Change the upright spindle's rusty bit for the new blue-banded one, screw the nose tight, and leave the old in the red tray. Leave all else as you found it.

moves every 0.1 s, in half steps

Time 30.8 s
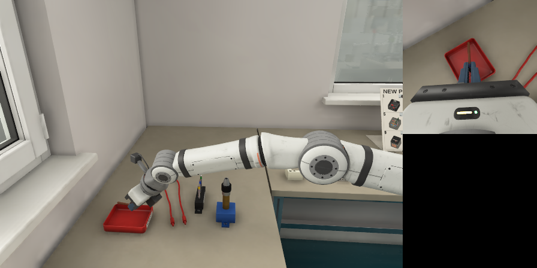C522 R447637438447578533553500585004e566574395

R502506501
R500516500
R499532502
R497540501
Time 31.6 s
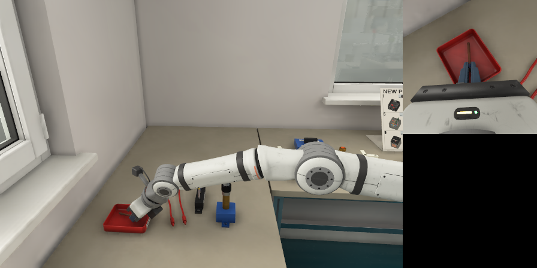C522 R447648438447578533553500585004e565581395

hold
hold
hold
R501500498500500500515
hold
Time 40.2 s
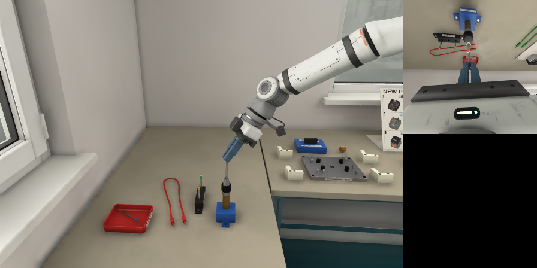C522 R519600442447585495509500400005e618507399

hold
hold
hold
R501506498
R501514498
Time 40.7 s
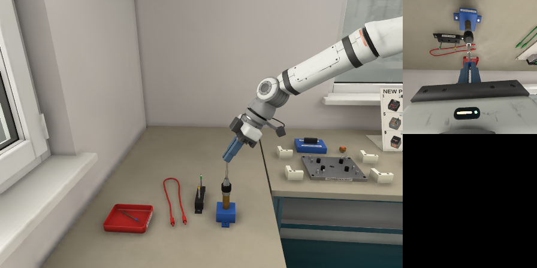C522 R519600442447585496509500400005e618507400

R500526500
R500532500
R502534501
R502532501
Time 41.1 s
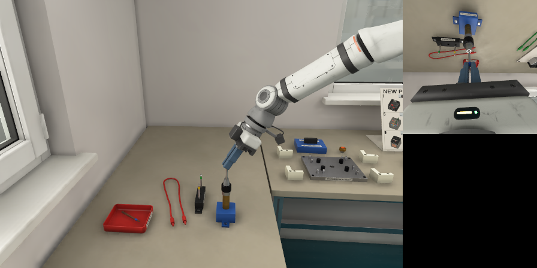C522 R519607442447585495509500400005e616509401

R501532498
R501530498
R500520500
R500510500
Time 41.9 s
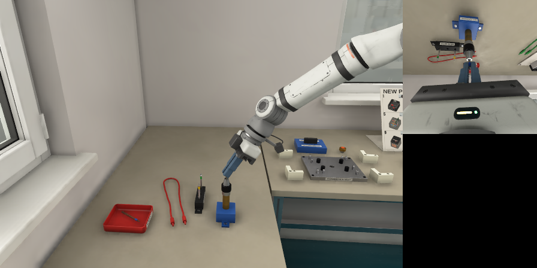C522 R519613442447584495509500400010e614511403

R500502500503496495500
R500504500506490489500
R501510498510482481500
R502516501516476474500
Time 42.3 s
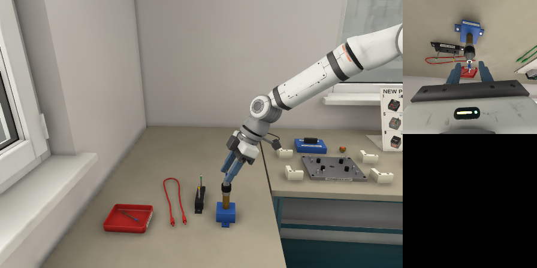C522 R519614442456590496519505402044e612512403

R502520501518470471500
R504522502516468470500
R504524502512466468500
R502526501511466467500
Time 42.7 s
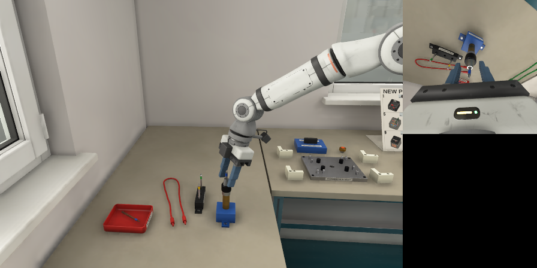C522 R519619443479598498544507410044e604517403

R502532501510466469500
R503534499507470470500
R503528499505476478500
R502520501503484486460
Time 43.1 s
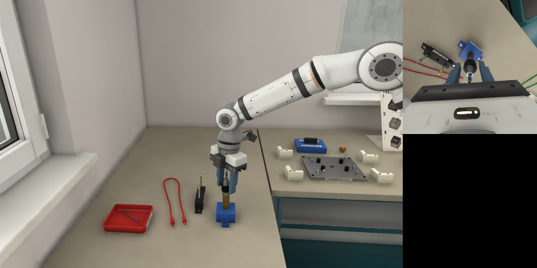C522 R520626443498600500562501421044e596525405

R503510499501492494460
R501502498499498497460
R500500500500500500460
hold
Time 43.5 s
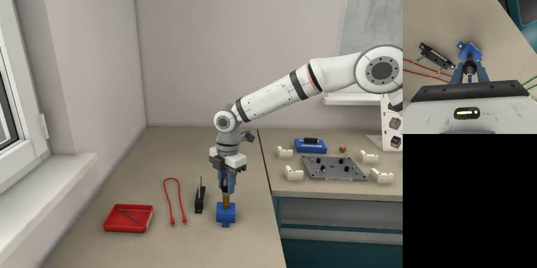C522 R520626443500600500563500423029e594527405

R500500500
R500500500500504500500
R500500500500518500500
R500500500500536500500
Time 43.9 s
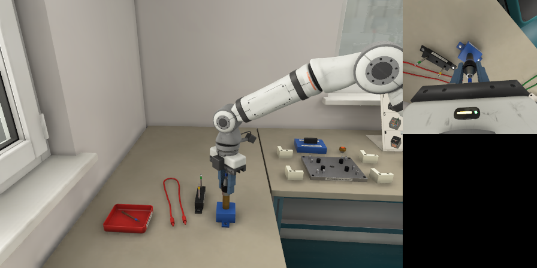C522 R520626443500600500556500417029e594527405

R500500500500560500500
R500500500500580500500
R500500500500596500500
R500500500500604500500
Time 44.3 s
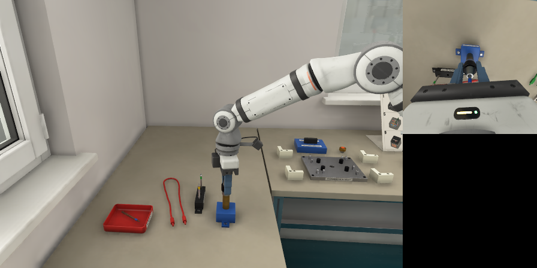C522 R520626443500600500498500400029e594527405

R500500500499606502500
R499500502499606502500
R499500502498606499500
R499500502497606501500
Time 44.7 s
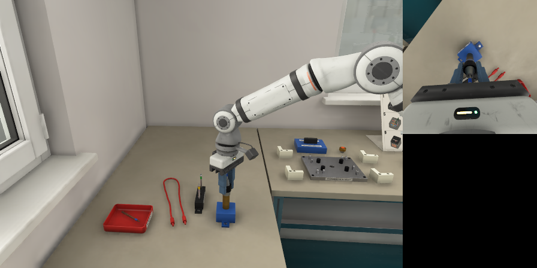C522 R520626443500600500428500430029e594527405

R499500502499608502500
R499500502499608502500
R501500503499606502500
R501498503499606502500
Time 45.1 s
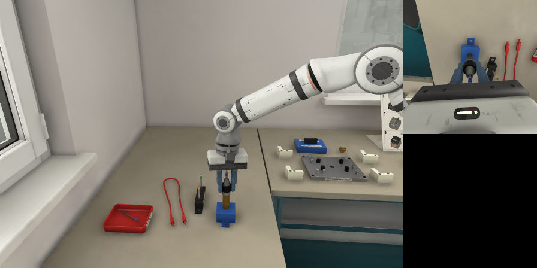C522 R520626443500600500400500502029e594527405

R501498503499608502500
R501498503499608502500
R501498503499606502500
R501498503499604502500
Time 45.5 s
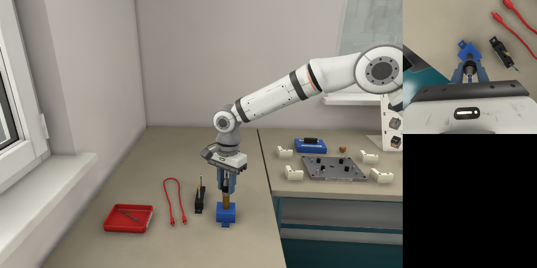C522 R520626443500600500430500572029e594527405

R502498501499594502500
R502498501500582500500
R502498501500570500500
R500498500500558500500
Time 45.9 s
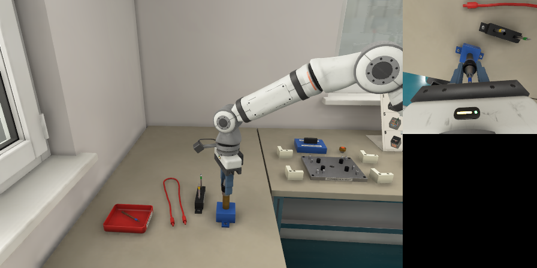C522 R520626443500600500480500598029e594527405

R500498500500546500500
R500498500500536500500
R500500500500524500500
hold
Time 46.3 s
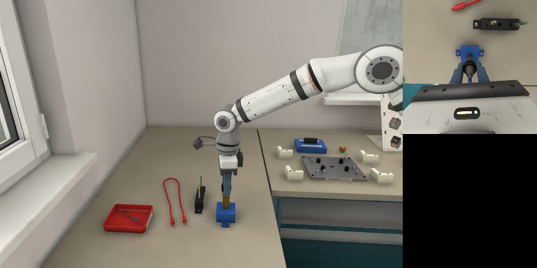C522 R520626443500600500500500600029e594527405

hold
R500500500500504500527
hold
hold
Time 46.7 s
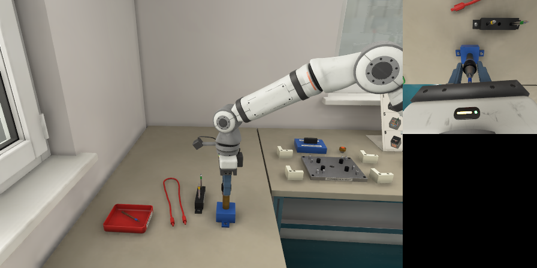C522 R520626443500600500501500600039e594527405

hold
hold
hold
R500496500
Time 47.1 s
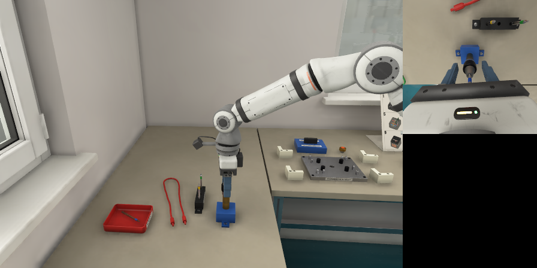C522 R520626443500600500502500600056e594527405

R500484500
R502468501
R502442501
R500420500
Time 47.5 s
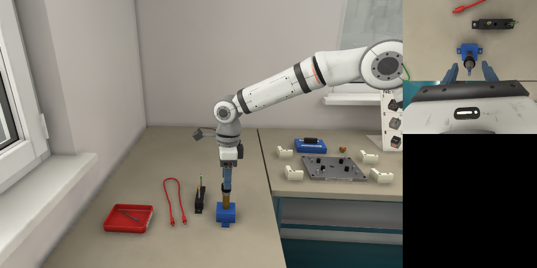C522 R520617443500600500502500600056e596525404

R503406499501496503500
R506406497503488506504
R515424492509474514500
R524448488514462521507
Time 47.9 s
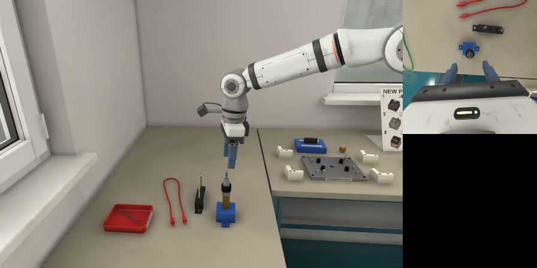C522 R522600442492600504488495599063e604516400

R530466486519454524500
R530476486523454526503
R528480486524454524500
R528480486527456521503
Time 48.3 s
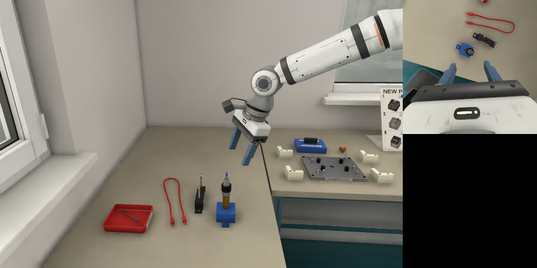C522 R527595439474596513462477589066e619504392

R527482487528458520500
R525484486527462517500
R521486491520472513500
R513490493514482508500
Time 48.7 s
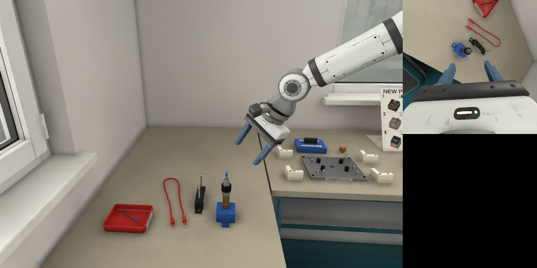C522 R533592436457587522443455569069e631498386

R505496498507492504500
hold
R500500500500500500500
R500500500
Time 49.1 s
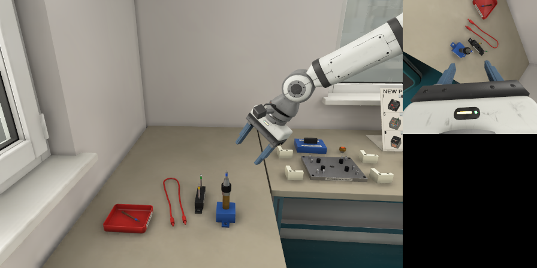C522 R533591436455586523442453566069e633498386

hold
hold
hold
hold
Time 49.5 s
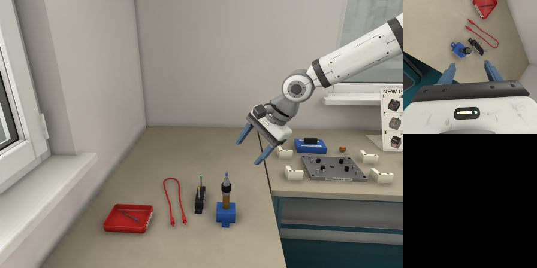C522 R533592436455587523442453566069e633498386

hold
hold
hold
hold
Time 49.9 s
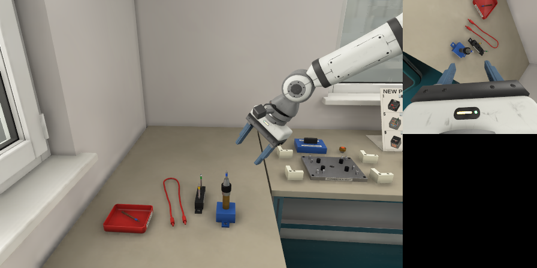C522 R533592436455587523442453566069e633498386

done
